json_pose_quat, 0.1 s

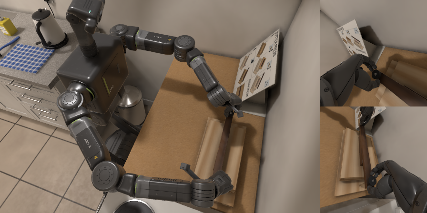R 622 -283 146, -1 1 -100, 55 84 0, 33, tips 15 23 124, 24 71 126, 6 71 125, -10 40 66, -22 39 59. L 624 78 148, 0 0 -100, -55 -83 0, 34, tips 15 -22 124, 24 -71 125, 7 -71 125, -10 -40 66, -21 -39 60. Base. Camera 561 -573 1045, -25 53 -81, 94 34 -6
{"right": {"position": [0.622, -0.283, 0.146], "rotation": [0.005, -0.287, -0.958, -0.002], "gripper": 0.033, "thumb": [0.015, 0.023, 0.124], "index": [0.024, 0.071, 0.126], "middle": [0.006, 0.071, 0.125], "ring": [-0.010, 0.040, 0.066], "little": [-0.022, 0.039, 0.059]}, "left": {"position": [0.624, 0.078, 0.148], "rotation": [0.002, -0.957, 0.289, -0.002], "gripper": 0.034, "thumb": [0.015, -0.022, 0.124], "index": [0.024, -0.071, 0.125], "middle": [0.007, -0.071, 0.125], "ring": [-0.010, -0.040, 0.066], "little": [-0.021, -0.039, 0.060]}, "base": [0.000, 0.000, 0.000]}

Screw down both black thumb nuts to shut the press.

{"right": {"position": [0.622, -0.283, 0.145], "rotation": [0.000, -0.147, -0.989, 0.001], "gripper": 0.010, "thumb": [0.015, 0.030, 0.124], "index": [0.024, 0.064, 0.125], "middle": [0.006, 0.065, 0.125], "ring": [-0.010, 0.040, 0.065], "little": [-0.021, 0.039, 0.058]}, "left": {"position": [0.624, 0.078, 0.147], "rotation": [0.004, -0.989, 0.146, -0.001], "gripper": 0.010, "thumb": [0.015, -0.032, 0.124], "index": [0.023, -0.065, 0.125], "middle": [0.007, -0.064, 0.125], "ring": [-0.010, -0.041, 0.066]}}
